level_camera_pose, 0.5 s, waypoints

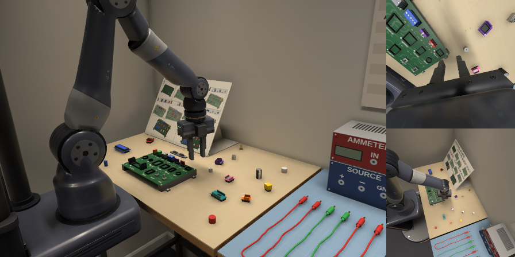R -4 389 889, 0 100 1, 90 0 44, 31. Base. Camera 1315, -1 32 95, 100 4 0
R499597472500600501590500544031 B500500500

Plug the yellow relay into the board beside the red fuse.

R525597458500600500590500456031
